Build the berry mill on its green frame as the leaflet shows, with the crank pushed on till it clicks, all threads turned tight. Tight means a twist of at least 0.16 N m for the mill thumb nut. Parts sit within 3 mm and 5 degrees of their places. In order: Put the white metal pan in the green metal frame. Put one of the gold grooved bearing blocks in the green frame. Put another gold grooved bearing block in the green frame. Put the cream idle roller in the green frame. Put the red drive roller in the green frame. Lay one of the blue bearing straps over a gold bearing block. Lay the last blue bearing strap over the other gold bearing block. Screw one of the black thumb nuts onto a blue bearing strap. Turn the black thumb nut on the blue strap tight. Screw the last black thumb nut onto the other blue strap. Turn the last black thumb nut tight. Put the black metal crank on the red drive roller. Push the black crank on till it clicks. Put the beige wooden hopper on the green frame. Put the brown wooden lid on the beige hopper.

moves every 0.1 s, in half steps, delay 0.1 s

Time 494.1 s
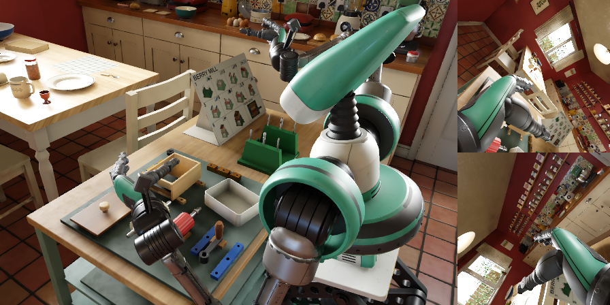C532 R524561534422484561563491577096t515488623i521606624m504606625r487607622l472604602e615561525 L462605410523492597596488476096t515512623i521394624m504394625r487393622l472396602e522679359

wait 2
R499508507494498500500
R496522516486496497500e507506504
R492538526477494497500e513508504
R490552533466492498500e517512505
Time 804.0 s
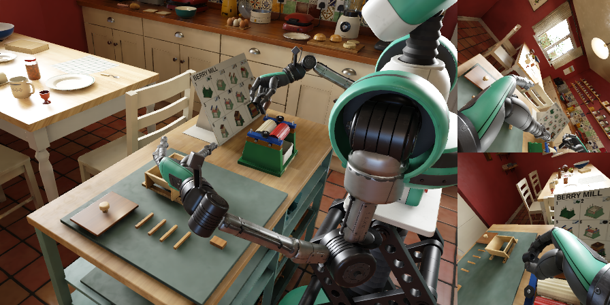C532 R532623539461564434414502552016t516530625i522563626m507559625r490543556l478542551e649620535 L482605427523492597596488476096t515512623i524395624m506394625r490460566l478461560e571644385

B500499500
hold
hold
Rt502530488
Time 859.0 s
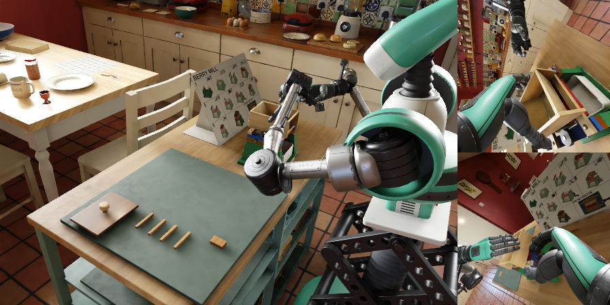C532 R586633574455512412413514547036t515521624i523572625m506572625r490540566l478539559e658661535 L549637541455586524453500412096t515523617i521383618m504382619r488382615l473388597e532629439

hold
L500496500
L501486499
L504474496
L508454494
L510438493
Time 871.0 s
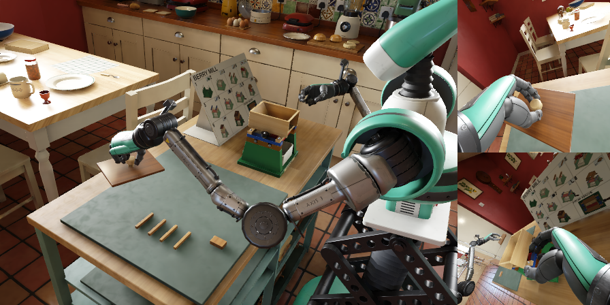C532 R586633574455512412413514547036t515521624i523572625m506572625r490540566l478539559e658661535 L439638462495594532596514475020t515471624i524437626m506436625r490457556l478458551e527632395

L577440556500536500500i499507498
L578444560499538499500t501488497
L583450561499538499500t501490497i499506498m500505498
L584458563500538497500t501492498i499505499m500504499
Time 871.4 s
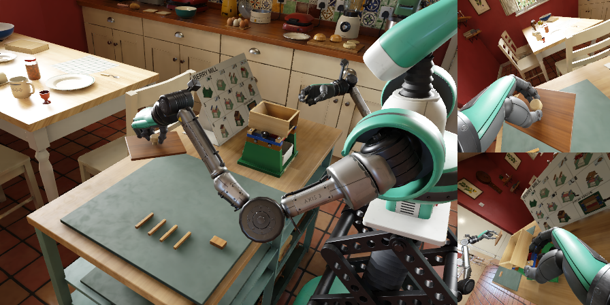C532 R586633574455512412413514547036t515521624i523572625m506572625r490540566l478539559e658661535 L455626474503595532586513451020t515472625i524437626m506436626r490457556l478458551e526630397

L586468564500536497500t501493498i499504499m500503499l500500501
L586476564499536499500t501492498r500501501
L590482565500536500500l501500501
L590488565500534500500t501491498
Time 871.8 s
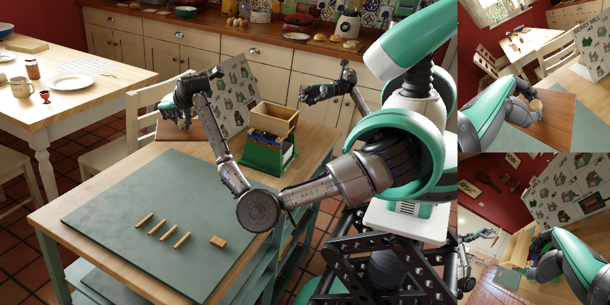C532 R586633574455512412413514547036t515521624i523572625m506572625r490540566l478539559e658661535 L473621488512595529571512430021t515472624i524437626m506436626r490457557l478458552e524629403

L590494565500532497500t502490497i499505498m500504498
L590498565500532497500r500499499
L590498565500530500500t502489497m500505498l500500499
L590498565500528500500t501485496i499508498m500507498
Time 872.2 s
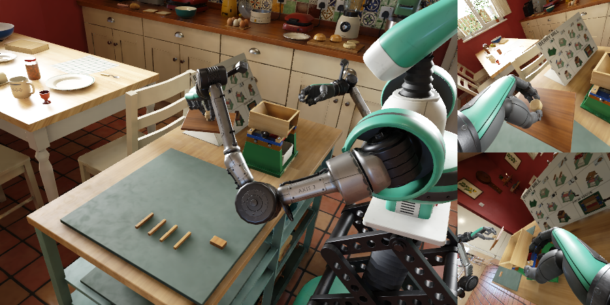C532 R586633574455512412413514547036t515521624i523572625m506572625r490540566l478539559e658661535 L494620503520595525551512415020t515471624i524437625m506436625r490457557l479458552e525631413

L590498565501526499500t502477493i498512497m500511496
L591498567501524499500t503473490i498514495m500513494
L591498567500522500500t503476492i497513496m500512495
L590500565500522500500t502481494i498510496m499510496
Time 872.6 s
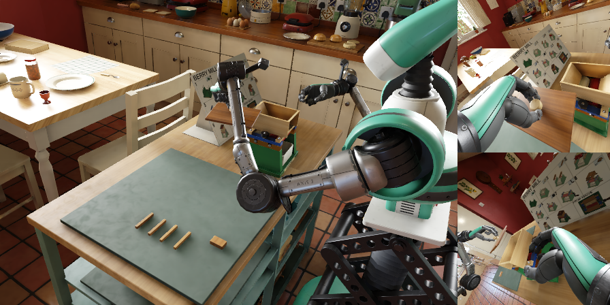C532 R586633574455512412413514547036t515521624i523572625m506572625r490540566l478539559e658661535 L513620518524595520535511407018t515471624i524438626m507436625r490457556l478459551e527631423

L590500565500520500500t502485496i498508497m499507497r500500499
L590500565501518499500t501489497i499506498m500505498e512492548
L591496564501516499500t501491498i499505499m500504499e500472540
L590490563500512500500t501491498e489452531
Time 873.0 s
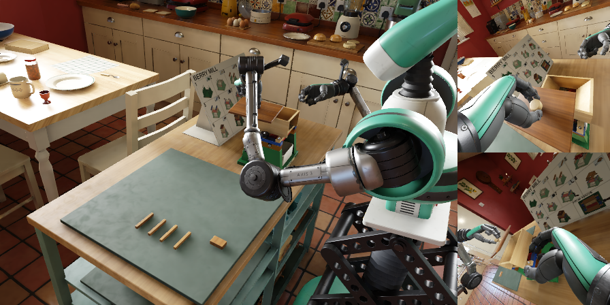C532 R586633574455512412413514547036t515521624i523572625m506572625r490540566l478539559e658661535 L532621532527595517522511403020t515471624i524438626m506436626r490457556l478459551e529629433

L580484556500508500500e485442527
L564482543501506499500t501492499i499504499m500504499e495456528
L544490529t501494499m500503499r500500501l500500501e505480524
L527506518t501495499i499503499r500501503l501501502
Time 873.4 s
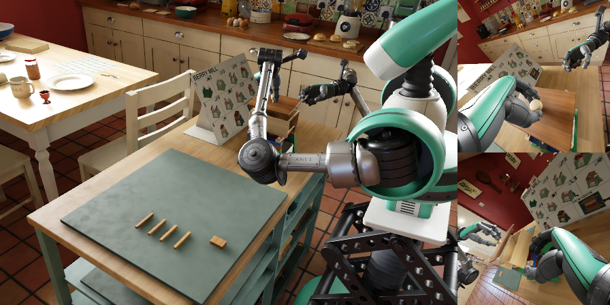C532 R587633574455512412413514547036t515521624i523572625m506572625r490540566l478539559e658661535 L545618541528595515517511402020t515472625i524438626m506436626r490457556l478459551e527621438

L513520510t501496499m500502499r500501504l501501503
L503526503500500500500l501501503
L500522500t499501500i501497500m501499500r500502508l500501507
L500512500
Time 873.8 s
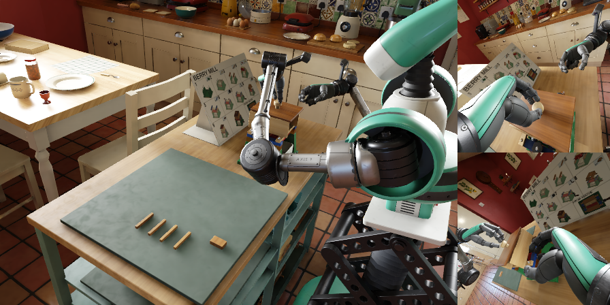C532 R586633574455512412413514547036t515521624i523572625m506572625r490540566l478539559e658661535 L547622543528595516518511402014t516468624i523440625m506438625r490458560l479460554e529622440

Lr500501505l500501504
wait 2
L499500499499500501500
L497498500499498501500
L497496500496496501500m499501500
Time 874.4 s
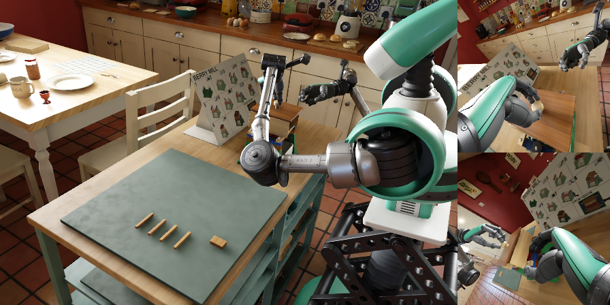C532 R586633574455512412413514547036t515521624i523572625m506572625r490540566l478539559e658661535 L547623543528595515517511402018t515470624i524437625m507436625r490460566l479461559e529622439

L497494503494494503500
L497492503494494503500
L496492501496494504500
L497494500497496503500
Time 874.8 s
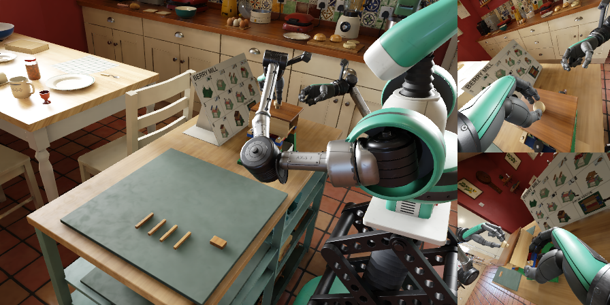C532 R586633574455512412413514547036t515521624i523572625m506572625r490540566l478539559e658661535 L547622543526596513521508402018t515470624i524437625m506437625r490460566l479461559e529620441

L499496501496496501500
hold
L500498500
hold
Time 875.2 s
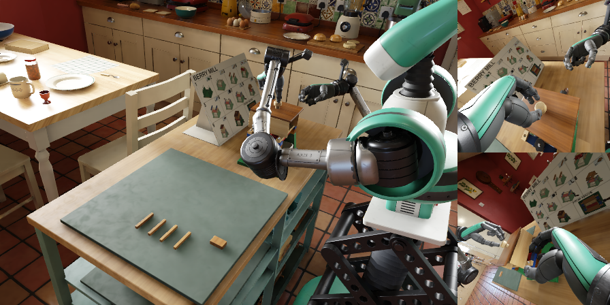C532 R586633574455512412413514547036t515521624i523572625m506572625r490540566l478539559e658661535 L546621543524596511523505403017t515470624i524437625m506437625r490460566l479461559e529618442

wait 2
L499498501500498500500
L497496500499496501500
L496494501497494503500
L496492501497494503500
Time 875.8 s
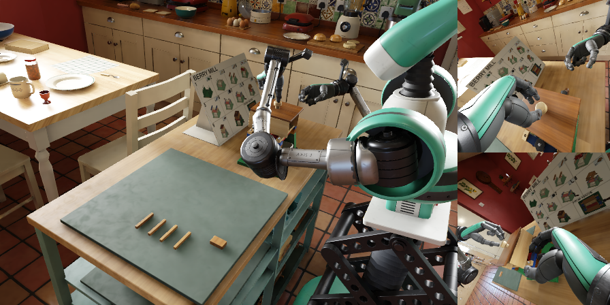C532 R586633574455512412413514547036t515521624i523572625m506572625r490540566l478539559e658661535 L546621543523597511525505403017t515470624i524437625m506437625r490460566l479461559e528618442

L496492501496494501500
L497494500496494501500
hold
hold
